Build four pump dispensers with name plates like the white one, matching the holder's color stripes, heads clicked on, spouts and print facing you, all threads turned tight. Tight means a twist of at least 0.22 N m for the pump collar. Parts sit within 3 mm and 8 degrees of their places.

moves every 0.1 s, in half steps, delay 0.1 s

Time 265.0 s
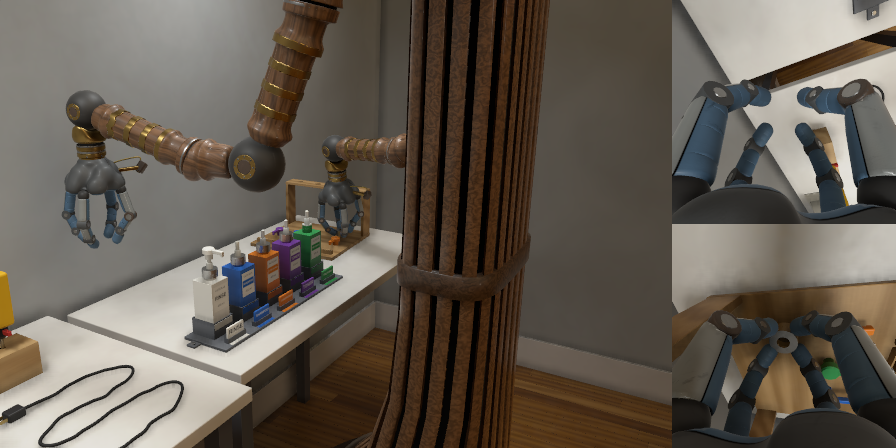C518 R506662752509598516402511483030t500476678i524500678m500527678r473501678e567573662 L369617596500600500599500489050t500535678i534500679m500465679r465500679e463567556

R479454454500494500500m499488494r513500494e538498502
R471448437500486500500t500508496i487500493m499486493r514500493
R468442420499464501500t500509496
R471438411497442500500
R473440410497426500500i487501494
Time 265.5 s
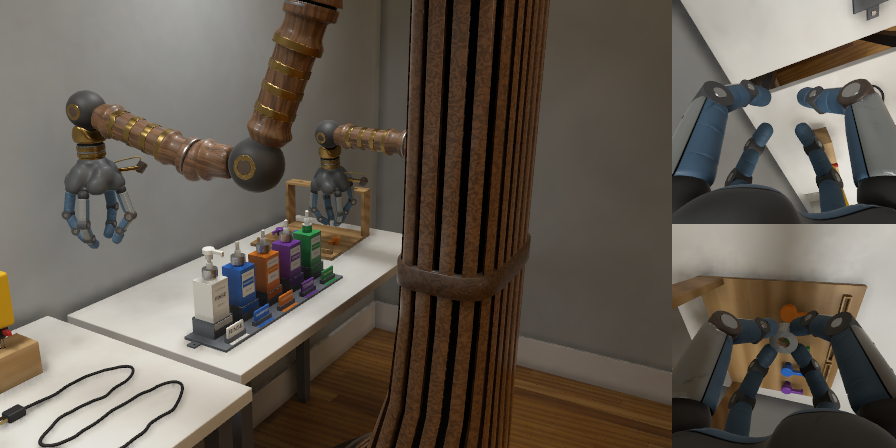C518 R499647734504598518410511458030t500477678i523500678m500526678r474501678e583571663 L369617595500600500599500489050t500535678i534500679m500465679r465500679e463567556

R477444414496418501500
R479448423494414500500
R481452430496412498500e543482539
R482456434497412500500e537480548
R483458439497412500500
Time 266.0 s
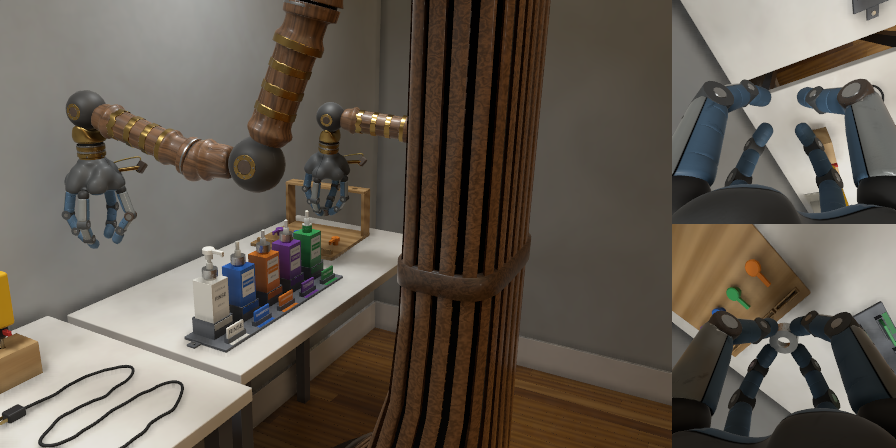C518 R492633712491599514469510406030t500477678i524500678m500526678r474501678e598565673 L369617595500600500599500489050t500535678i534500679m500465679r465500679e463567556

R485458437496412498500
R482456432497412497500
R478454427499414499500
R478454422499416499500
R477460414499422499500
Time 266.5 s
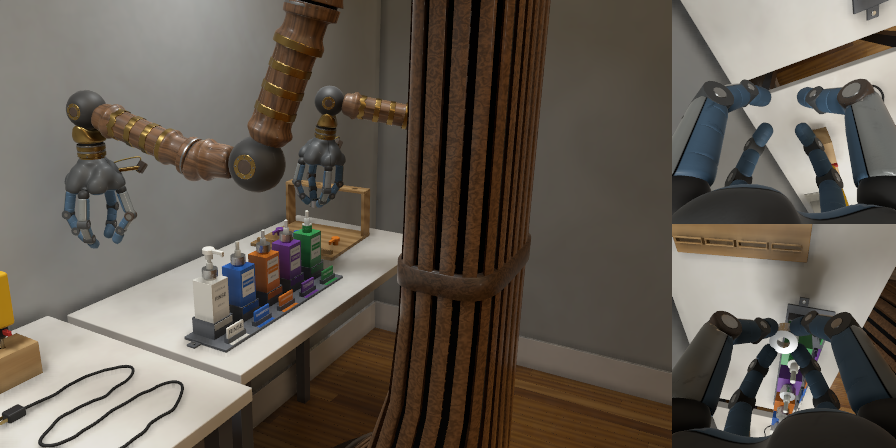C518 R486621693486599503550509414030t500477678i524500678m500526678r474501678e600562686 L369617596500600500599500489050t500535678i534500679m500465679r465500679e463567556

R477470412499432499500
R479486426497450500500
R486500447497470500500
R495504472500486500500
R500500492500496500500
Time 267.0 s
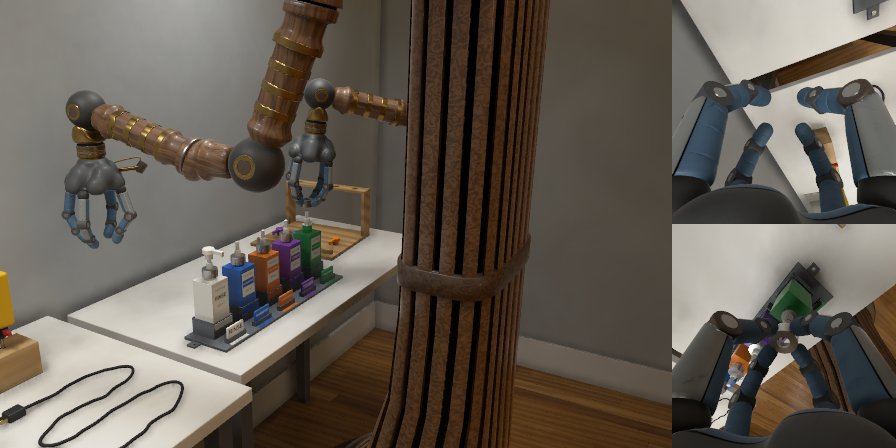C518 R481617675488599497581508441030t500477678i524500678m500526678r474501678e593562691 L369617595500600500599500489050t500535678i534500679m500465679r465500679e463567556

hold
Ri487502493
R503500500
hold
hold
hold
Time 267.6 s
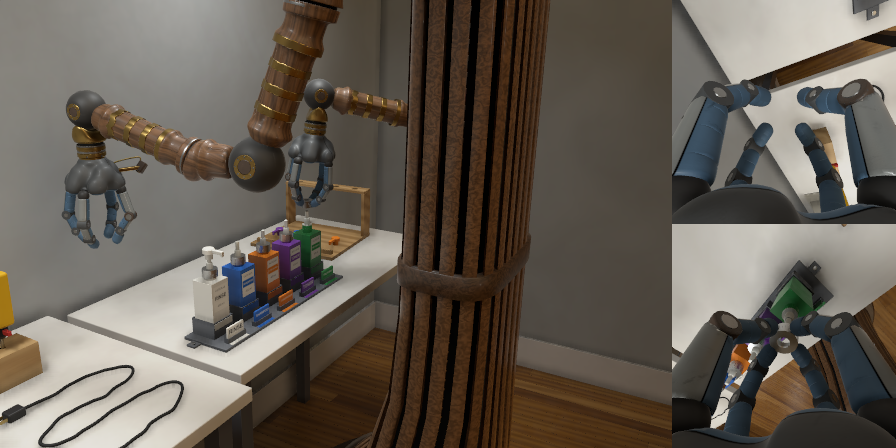C518 R481617676488599496581508441030t500477678i523500678m500526678r474501678e593562691 L369617595500600500599500489050t500535678i534500679m500465679r465500679e463567556

hold
R504508502499500501500
R506518503497500503500
R503524503
R501530501
R501534499
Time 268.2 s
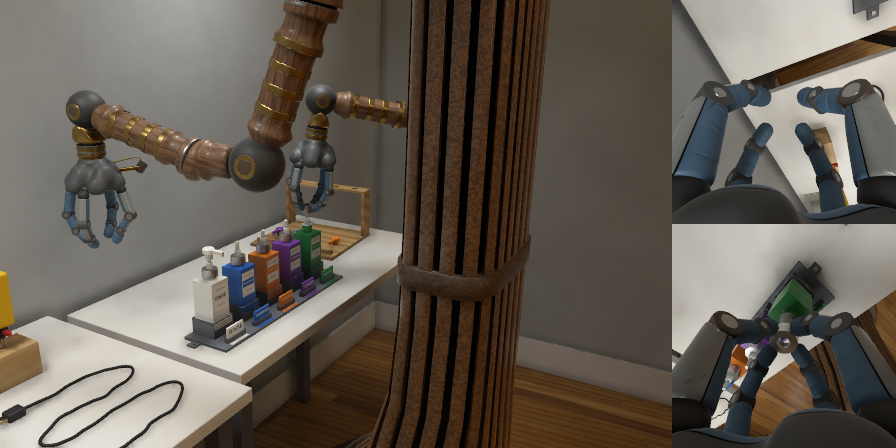C518 R482623676487599495581508441030t500477678i523500678m500526678r474501678e595562691 L369617595500600500599500489050t500535678i534500679m500465679r465500679e463567556

R503534497
R501530499
R501524499
R501518499
R503512500
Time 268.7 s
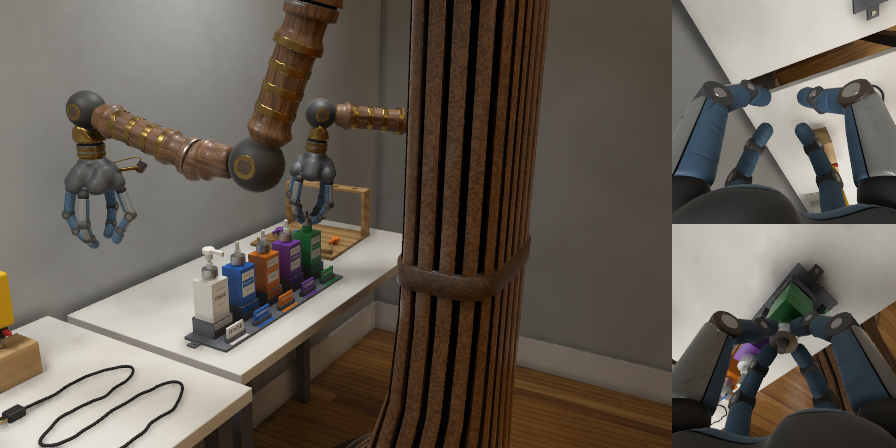C518 R482631676487599495581508441030t500477678i523500678m500526678r474501678e595562691 L369617595500600500599500489050t500535678i534500679m500465679r465500679e463567556

R501508499
R501506499500504500500
R503504497500522500500
R504502499500546500500
R504502499500574500500
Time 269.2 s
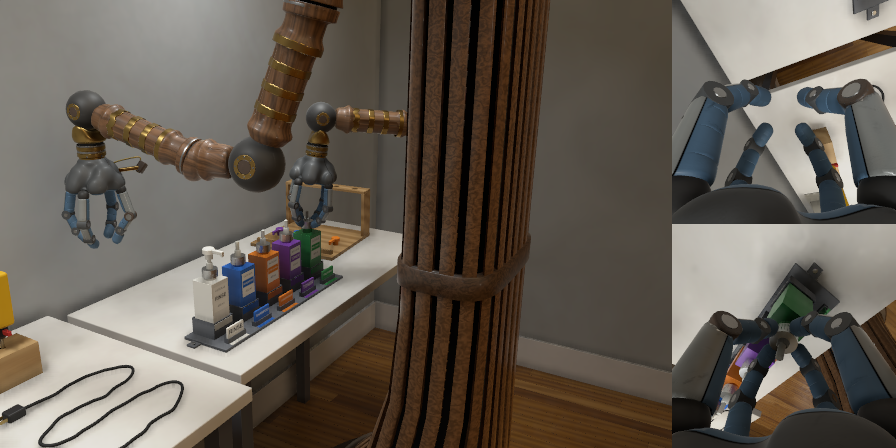C518 R482632676486599497569508428030t500477678i523500678m500526678r473501678e596562688 L369617595500600500599500489050t500535678i534500679m500465679r465500679e463567556

R504502496500594500500e499516446
R504502496501602499500m498486494
R503502497501602499500
R503502497500602500500
R500502497500604500500
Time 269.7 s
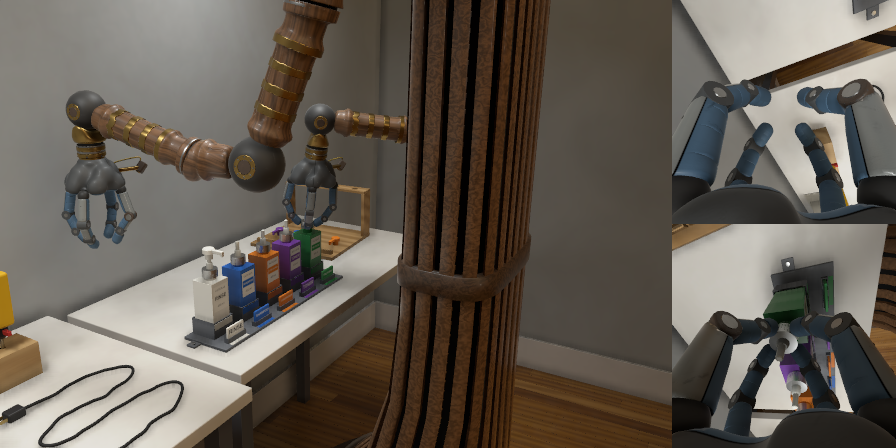C518 R482632676489599510482508402030t500477678i523500678m500526678r473501678e594567672 L369617595500600500599500489050t500535678i534500679m500465679r465500679e463567556

R500502497501606499500
R501502499501606499500
R501502499500606500500e458514468
R500502500499606499500
R500502500499606499500
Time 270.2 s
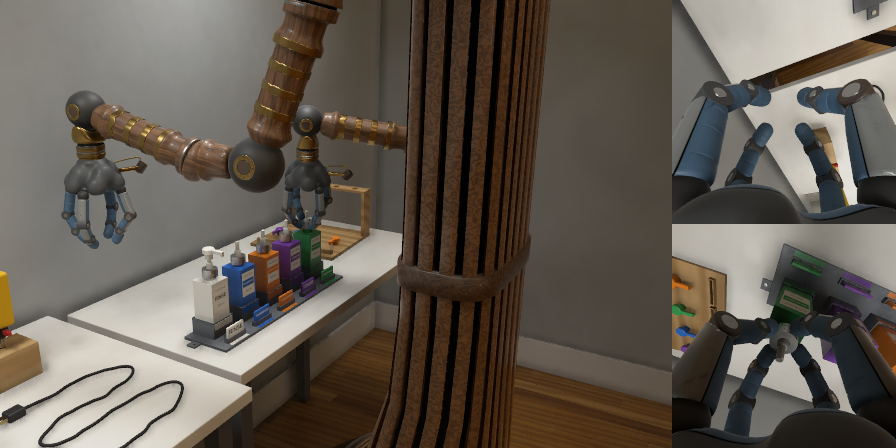C518 R482632675502599514407507463030t500477678i523500678m500526678r473501678e585571661 L369617595500600500599500489050t500535678i534500679m500465679r465500679e463567556

R500502500501604499500
R501504501501604499500
R501502501499606499500
R503502503499606499500t499508496i488502494r515500493
R503504503500606500500
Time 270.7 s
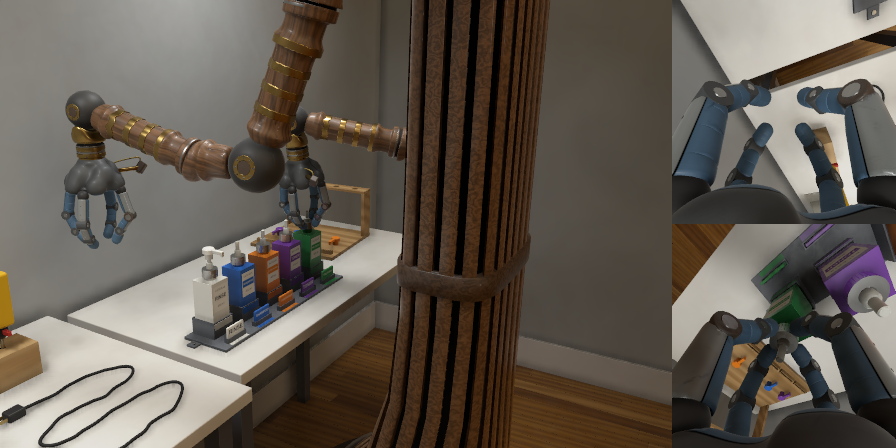C518 R482633675513599505419508558030t500477678i523500678m500526678r473501678e575572655 L369617595500600501599500489050t500535678i534500679m500465679r465500679e463567556

R503504503500606500500
R503504503499604499500
R504504504499604499500
R504504504500602500500
R506504503500600500500e510498496
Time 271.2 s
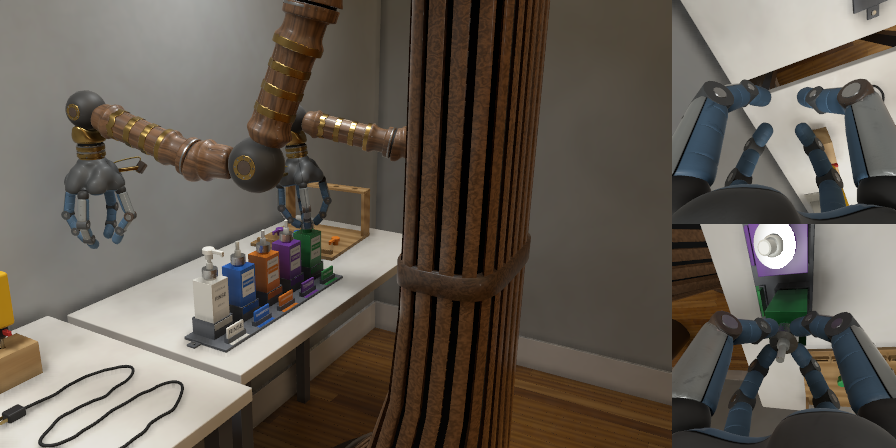C518 R481633675511599492505508600030t500477678i523500678m500526678r474501678e573573652 L369617595500600501599500489050t500535678i534500679m500465679r465500679e463567556

R506504503500600500500
R506504503500600500500
R507504502499600501500
R506502500499588501500
R506502500500568500500
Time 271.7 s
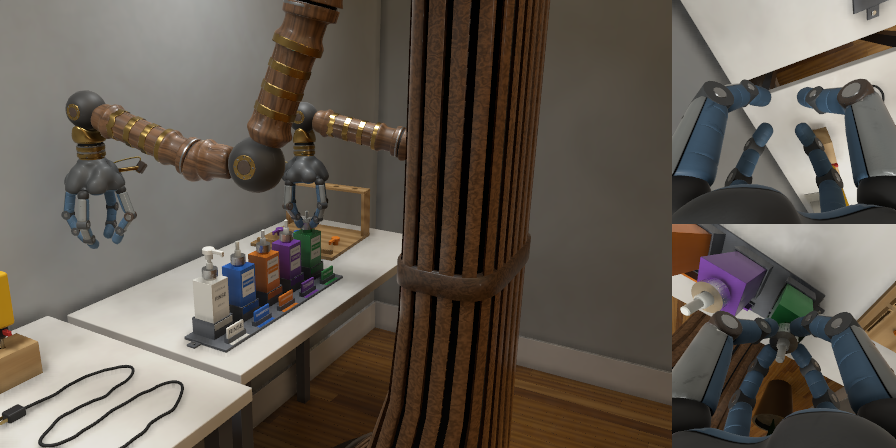C518 R481633676500599486582508557030t500477678i523500678m500526678r474501678e578572649 L369617595500600501599500489050t500535678i534500679m500465679r465500679e463567556

R506504500500542500500t499508496i489503494
R503502500500518500500
R503502500
hold
Rt499507496i489502495r515499493
Rt500503498i495501498m499493497r507500497
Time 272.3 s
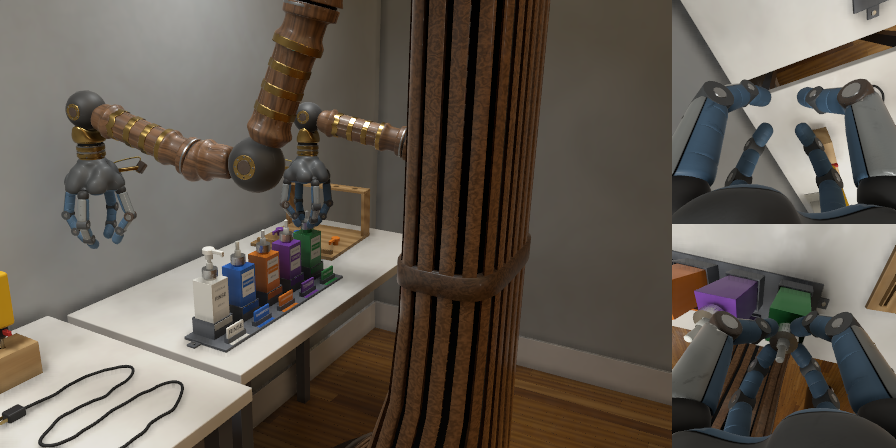C518 R481633676498599486591508540030t500477678i524500678m500526678r474501678e580571647 L369617595500600500599500489050t500535678i534500679m500465679r465500679e463567556

R504502499500502500500t500500501i500501500m500500501r500501500
R504502499503490500500t500499500i501500500m500501500r499500500
R503504497507466499500t500499500i501500500m500502500r498500500
R503502497511436500500t500498499i502500499m500502499r498500499
R503500497513412502500t500497500i503500500m500503500r497500500
R506500497513400505500t500497500i504500500m500503500r497500500
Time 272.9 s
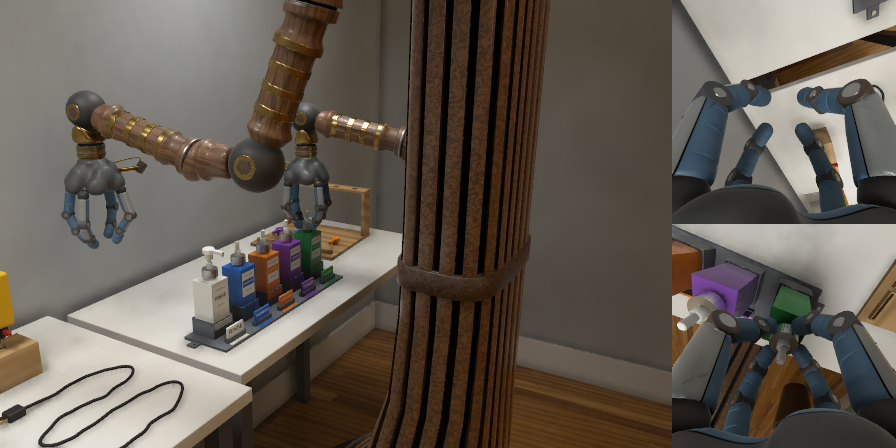C518 R481633676501600492571504570035t500474678i526500678m500529678r471501678e580572649 L369617595500600500599500489050t500535678i534500679m500465679r465500679e463567556

R506500497510396507500t500497500m500501500r499500500e519496520
R504498499505396506500t500497500i503500500m500501500
R503498500503398503500r500499500
R503500500501400501500i502500501r499499501
R501500499500402500500
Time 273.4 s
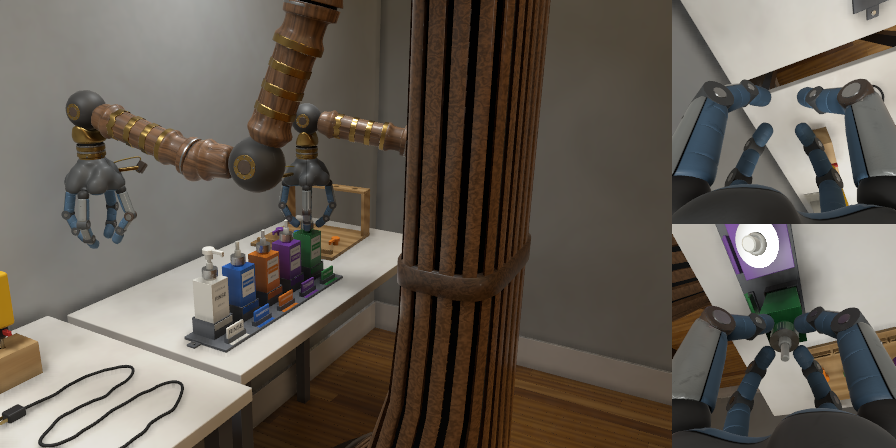C518 R482633676500600500480500598042t500469679i530500678m500531678r469500678e584571654 L369617595500600501599500489050t500535678i534500679m500465679r465500679e463567556

R500500500500402500500t500499500
R501500501500400500500
R503500500500400500500
R503498500500402500500e501500527
R503498500500402500500 L503498500
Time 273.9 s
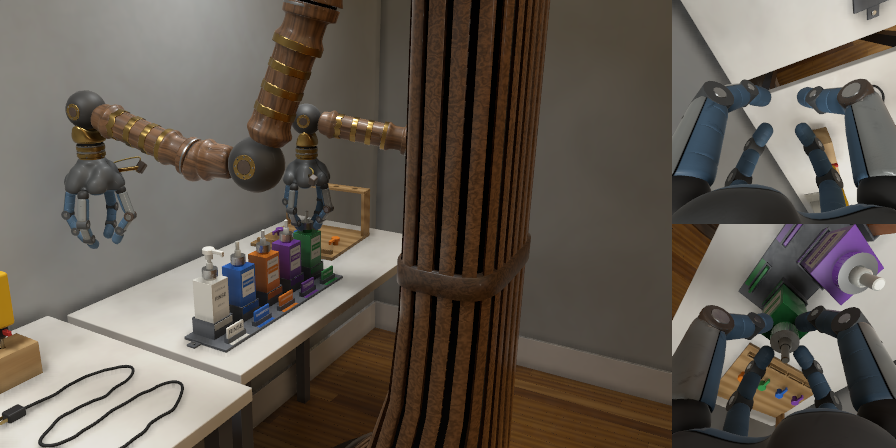C518 R482634675500600500408500540043t500468679i532500679m500531678r468500679e585571660 L369617595500600501599500489050t500535678i534500679m500465679r465500679e463567556

R501500499500400500500
R501500499500400500500
R503498500500402500500
R503498500500402500500
R503500500500400500500e501496530
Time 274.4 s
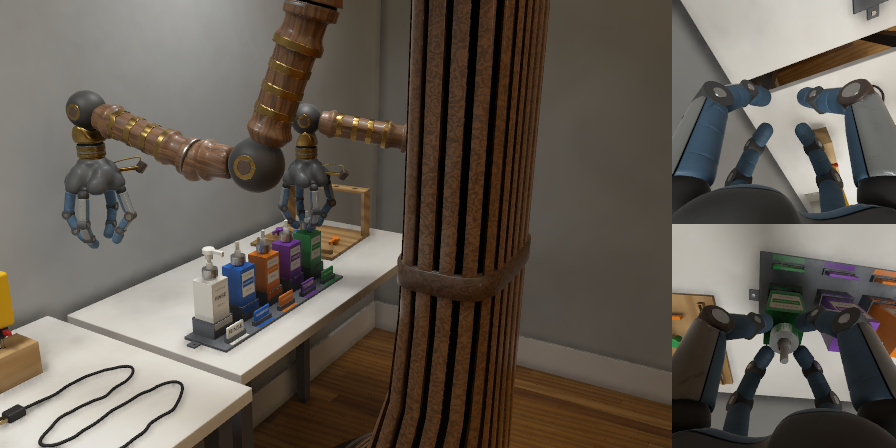C518 R482633675500600500415500447043t500468679i532500679m500531678r468500679e585570666 L369617595500600500599500489050t500535678i534500679m500465679r465500679e463567556

R503500500500402500500
R501500499501420501500
R501500499500442503500
R503498500500468500500
R503498500500490500500
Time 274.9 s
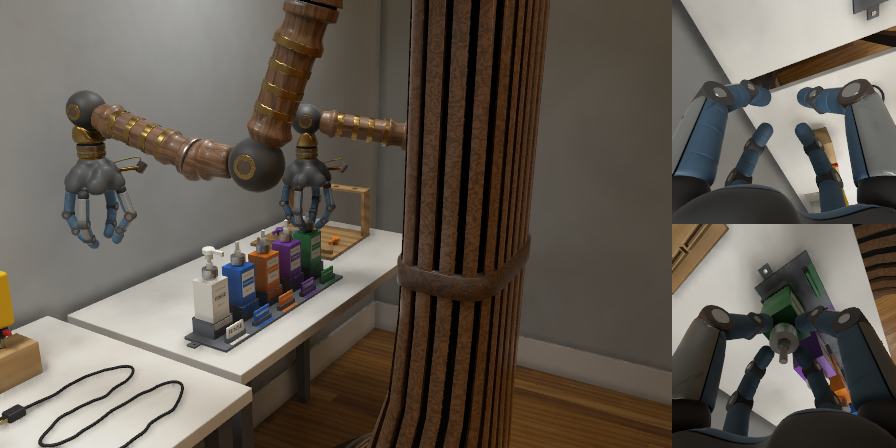C518 R482634676500600500474500404043t500468679i532500679m500531678r468500679e586569672 L369617596500600500599500489050t500535678i534500679m500465679r465500679e463567556

hold
hold
Rt500502500i498500500m500499500r502500500
R501500499500504500500t500504500i495500500m500496500r505500500
R501500499500506500500t500504500i495500500r505500500
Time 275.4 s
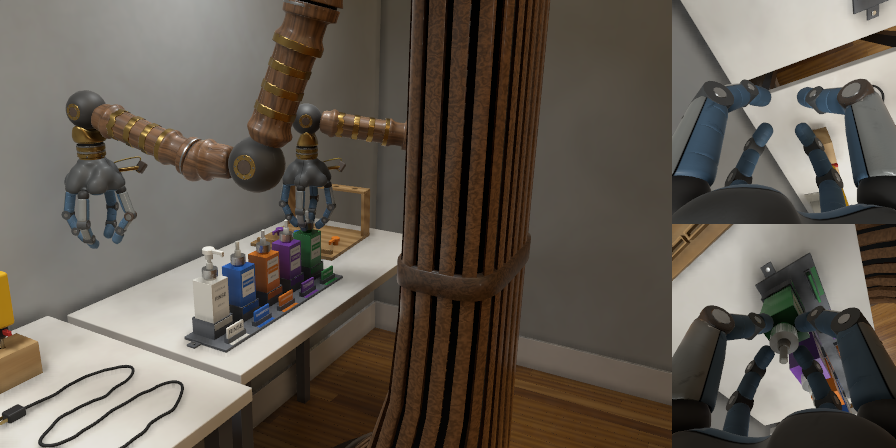C518 R482634675500600500474500403040t500470679i530500679m500530678r470500679e586569672 L369617595500600500599500489050t500535678i534500679m500465679r465500679e463567556

R501498499500510500500t500504501i494500500m500496501r505500500
R503498500500526500500t500504501i494500500m500496501r506500500
R503500500500548500500t500505500i494500500m500495500r506500500
R501500499500572500500t500506499i499500499m500499499r501500499
R501500499500590500500t500505497i493500496m499493496r508499496
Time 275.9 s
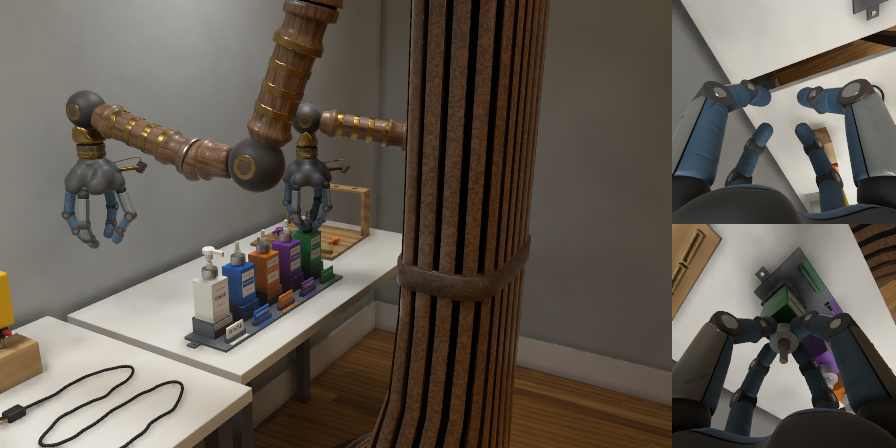C518 R482633676500600500441500419032t500475680i525500680m500527680r474501680e586570668 L369617595500600500599500489050t500535678i534500679m500465679r465500679e463567556

R501502499500598500500t500508495i486500493m499486493r514499493
R501500499500600500500t500511493i481500490m499481490r519499490e494504479
R503500500500600500500t500511494i482501491m500482491
R503500500500600500500m500483492r518499491
R503498500500600500500i483501491
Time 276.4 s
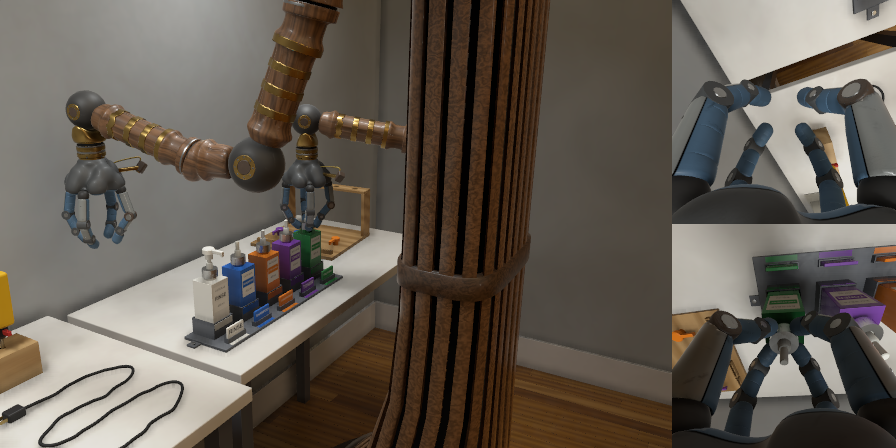C518 R482634675500600500400500503029t500476678i524500679m500525679r475501679e585570661 L369617595500600500599500489050t500535678i534500679m500465679r465500679e463567556

R501500499500600500500
R501500499500600500500
R503500500500600500500
R503500500500600500500e493502487
R503500500500600500500
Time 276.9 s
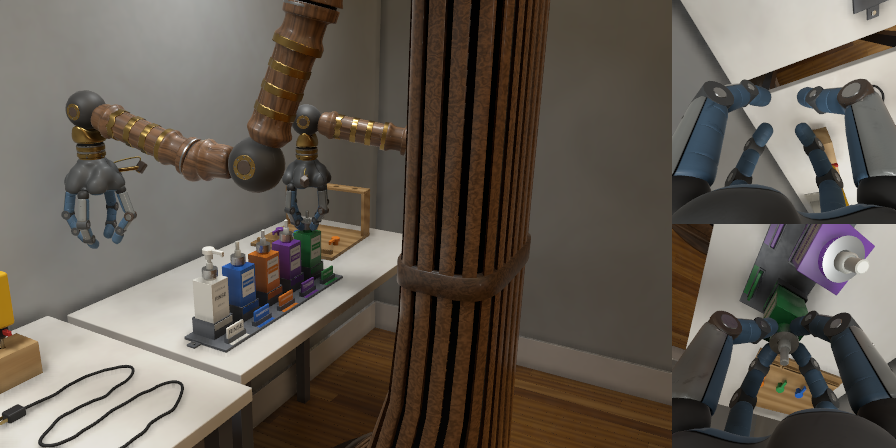C518 R482634675500600500446500584029t500476678i524500679m500525679r475501679e584571655 L369617595500600501599500489050t500535678i534500679m500465679r465500679e463567556

R503500500500600500500
R503500500500600500500
R503500500500600500500
R503500500500598500500
R503500500500596500500
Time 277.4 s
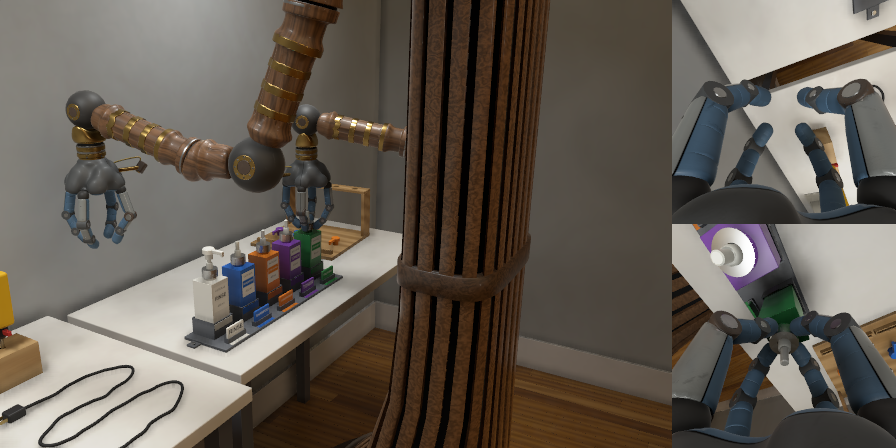C518 R482634676500600500538500592029t500476678i524500679m500525679r475501679e583571650 L369617595500600500599500489050t500535678i534500679m500465679r465500679e463567556

R503500500500594500500
R503500500500592500500e496500490
R503500500500580500500
R501500499500560500500
R503500500501532501500
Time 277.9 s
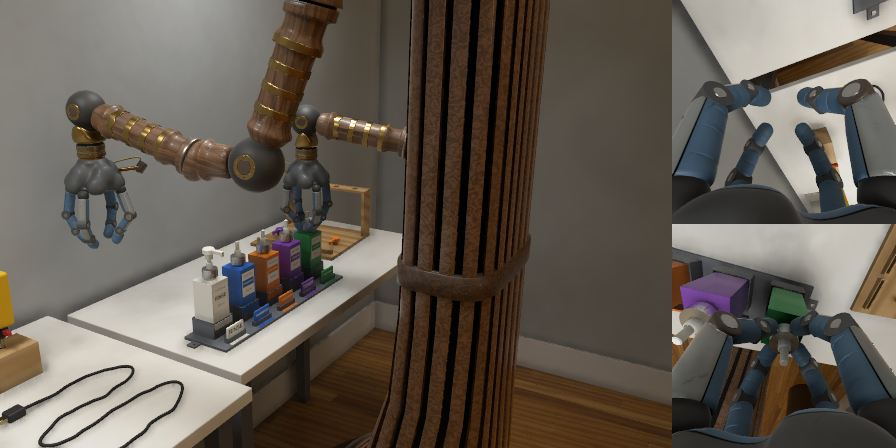C518 R482634676500600500593500538029t500476678i524500679m500525679r475501679e582571647 L369617595500600500599500489050t500535678i534500679m500465679r465500679e463567556

R503500500501510501500
Rt500507497i488501495m499488495r513499494
hold
Rt500506497i490501495m499490495r511500495
R503500500500502500500t500503499i496500498m500496498r504500498
R503500500500500500500t500500499i500500499m500501500r500501500
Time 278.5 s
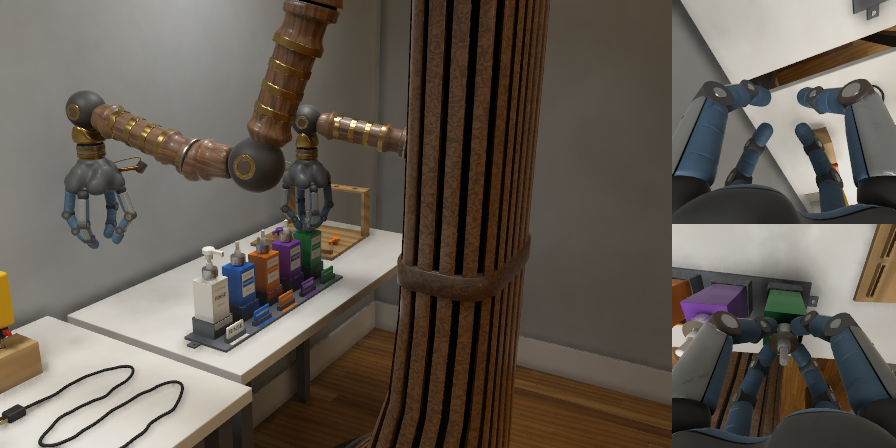C518 R482634676500600500594500533030t500476679i524500679m500525679r474500679e582571646 L369617595500600501599500489050t500535678i534500679m500465679r465500679e463567556

R503500500500482500500t500499500i501500500m500501500r499500500
R503500500500458500500t500499500i501500500m500502500r499500500
R503500500500434500500t500498500i502500500m500502500r498500500
R503498500500414500500t500495499i506500499m500505499r495500499
R503498500500404500500t500495500i507500500m500504500r494500499
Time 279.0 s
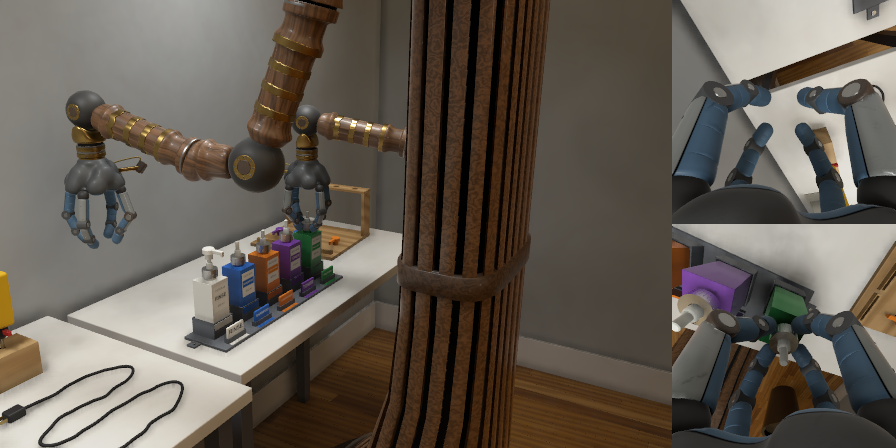C518 R482634675500600500568500573037t500472679i527500679m500529679r471500679e583571648 L369617595500600501599500489050t500535678i534500679m500465679r465500679e463567556

R501498499500402500500i505500500m500503500r497500500
R501498499500404500500i502500500r499500500
R501500501500404500500e499500525
R501500501500404500500
R503500500500404500500
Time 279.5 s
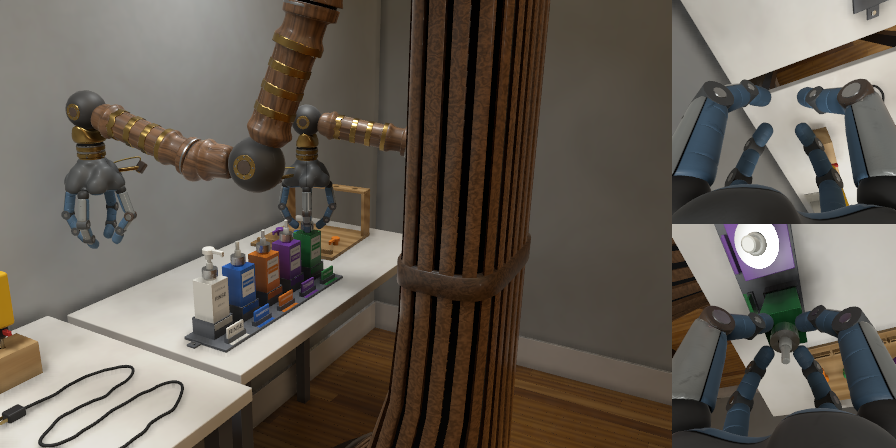C518 R482634675500600500480500598043t500469679i532500679m500532679r468500679e584571654 L369617595500600501599500489050t500535678i534500679m500465679r465500679e463567556

R503498500500404500500
R501498499500402500500
R501500499500402500500
R503500500500404500500
R501498501500404500500
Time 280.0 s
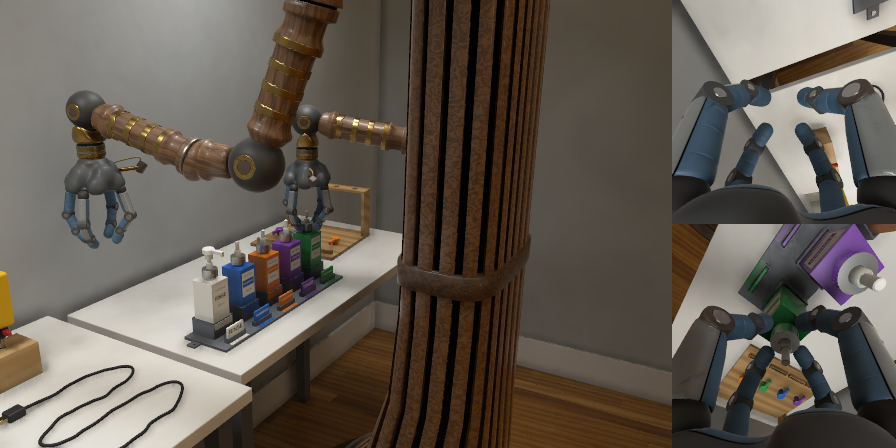C518 R482634675500600500409500542043t500469679i532500679m500532679r468500679e585570658 L369617595500600501599500489050t500535678i534500679m500465679r465500679e463567556

R500498500500404500500e496500525
R501500499500404500500
R503500500500404500500
R503500500500404500500
R503500500500400500500
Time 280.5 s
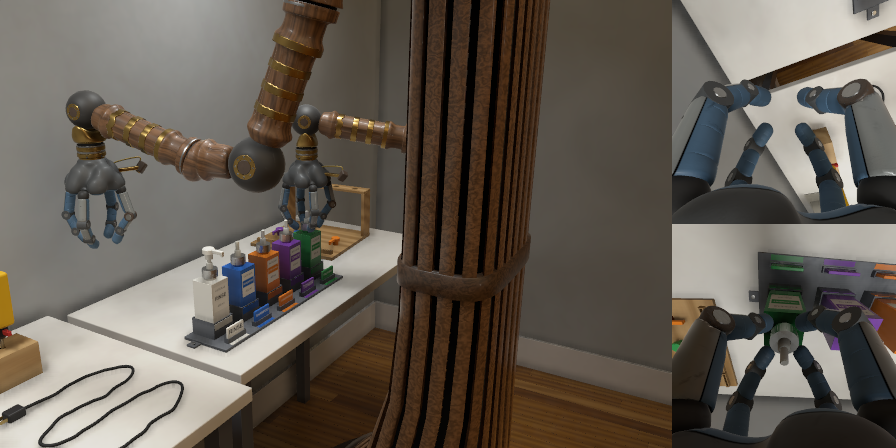C518 R482634676500600500413500451043t500469679i532500679m500532679r468500679e585570665 L369617595500600500599500489050t500535678i534500679m500465679r465500679e463567556

R503498500500398500500e501496530
R501498499501400501500
R501500499501400501500
R503500500500398500500
R503498500500398500500
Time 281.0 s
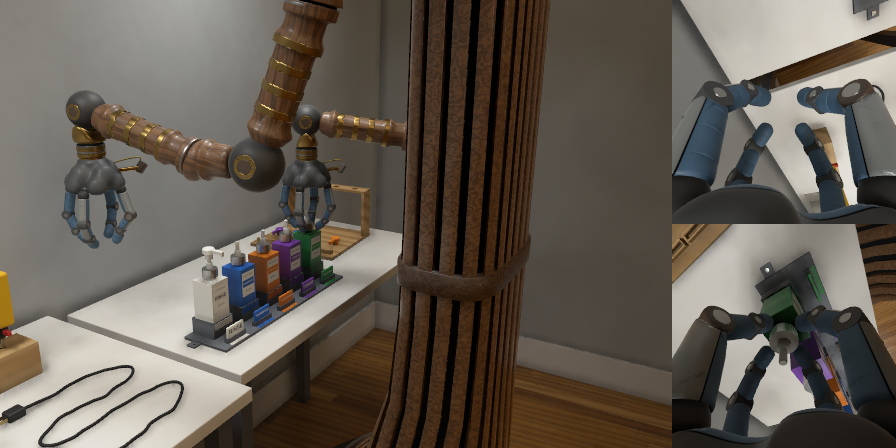C518 R482634676500600500492500400043t500469679i532500679m500532679r468500679e586569673 L369617595500600500599500489050t500535678i534500679m500465679r465500679e463567556

R503498500500400500500e499492542
R501498499500404500500
R501500499500422500500
R503500500499446501500
R503498500500474503500
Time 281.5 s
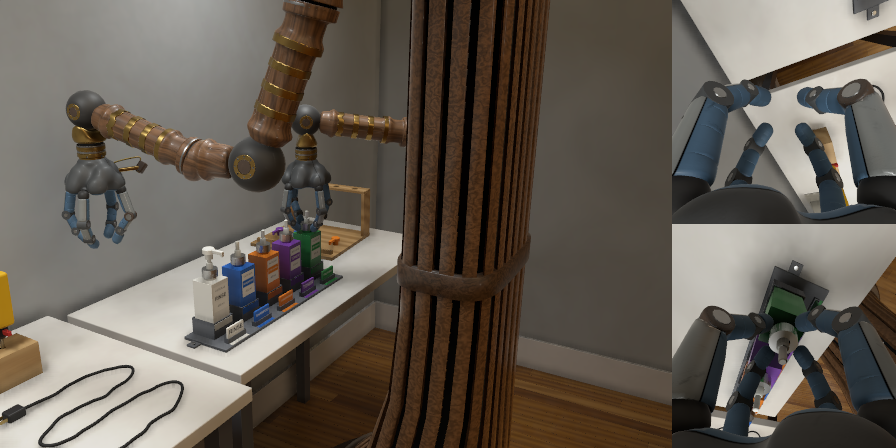C518 R482634676501600500566499425043t500469679i532500679m500532679r468500679e586567683 L369617596500600500599500489050t500535678i534500679m500465679r465500679e463567556

R501498499501494501500
R501500499500500500500
hold
hold
R503498500500502500500t500504500i497500500m500496500r503500500
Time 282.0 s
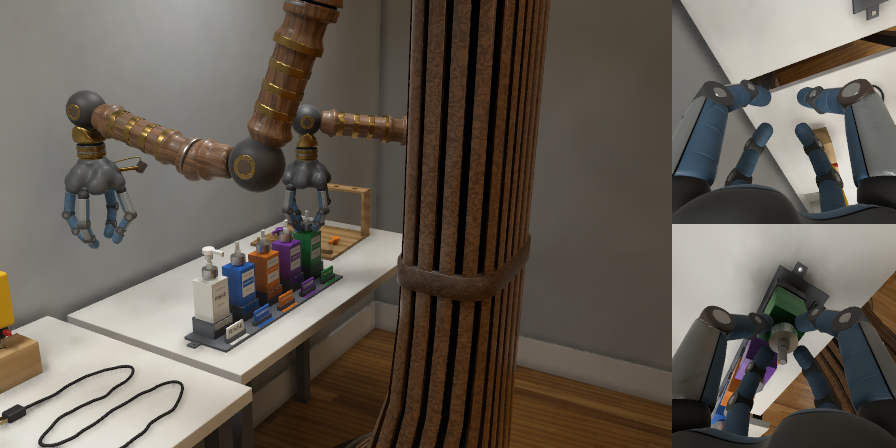C518 R482634676500600500568500427043t500469679i532500679m500532679r468500679e586566683 L369617595500600500599500489050t500535678i534500679m500465679r465500679e463567556

R503498500500504500500t500505500i496500500m500495500r505500500
R501500499500506500500t500506500i496500500m500495500
R501500499500510500500t500505500i496500500m500495500r505500500
R503498500500526500500t500501500i496500500m500495500r505500500
R503498500500548500500i495500500m500499499r501500500
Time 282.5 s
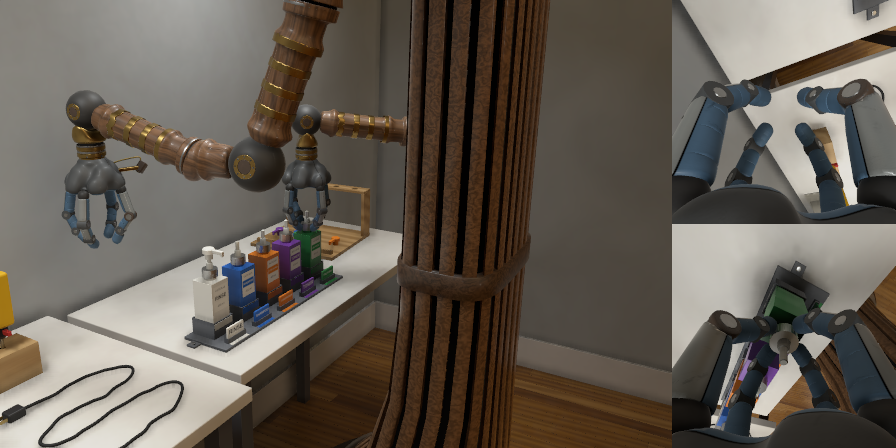C518 R482634676500600500559500420033t500474680i527500679m501527680r474500679e586567682 L369617595500600500599500489050t500535678i534500679m500465679r465500679e463567556

R503500497500576500500i498500500
R501500499500596500500t500507497i495500497m499493497r507499497
R501500499500602500500t500511495i490501494m499486494r514499493
R501500499501602499500t500513494i486501492m499482492r519499491e494508467
R501498499501602499500r517499491
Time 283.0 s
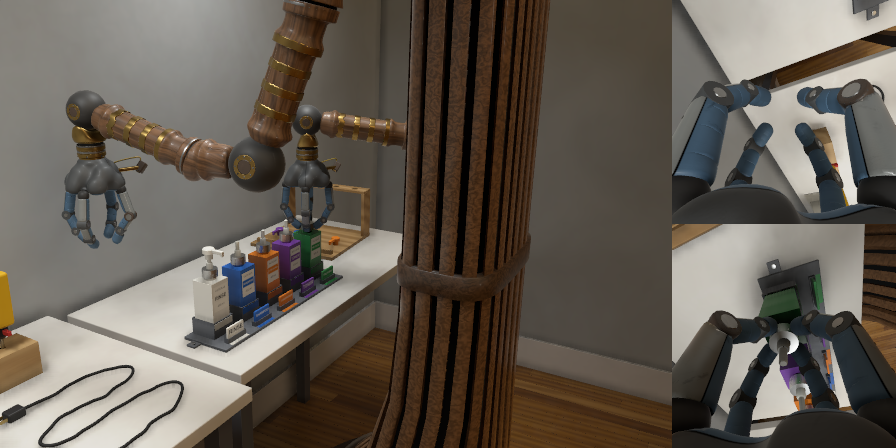C518 R482634675500600500476500403029t500476679i524500678m501525679r475501679e586569672 L369617595500600500599500489050t500535678i534500679m500465679r465500679e463567556

R503498500500602500500
R503500500500602500500
R503500500500602500500
R501498499500600500500
R500498500500598500500
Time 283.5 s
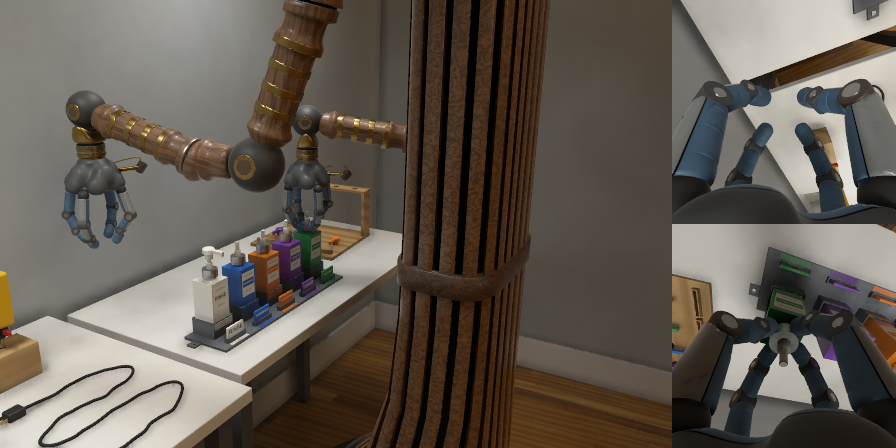C518 R482634675500600500406500466029t500476679i524500678m501524679r475501679e586570663 L369617595500600500599500489050t500535678i534500679m500465679r465500679e463567556

R501500501500596500500e492504483
R503500500500596500500
R503498500500598500500
R503498500500598500500
R501500499500596500500
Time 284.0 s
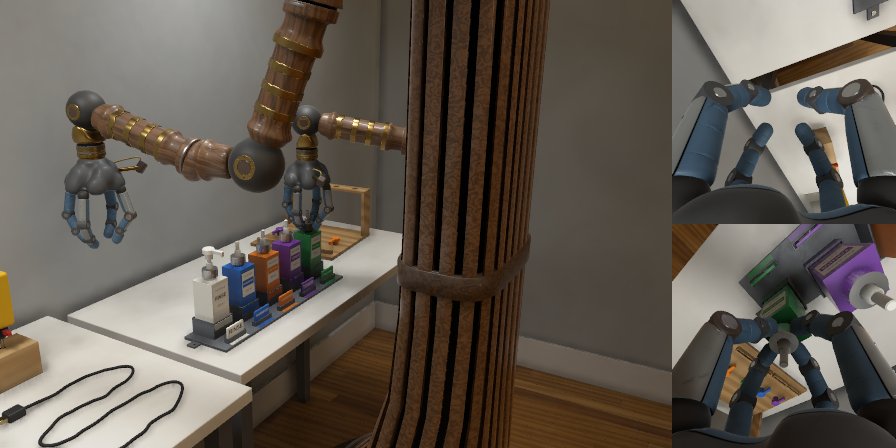C518 R482635676500600500417500556029t500476679i524500678m501524679r475501679e585571657 L369617595500600500599500489050t500535678i534500679m500465679r465500679e463567556

R501500499500596500500
R503498500500596500500
R503498500499596501500e495500489
R503500500499598501500
R503500500500598500500
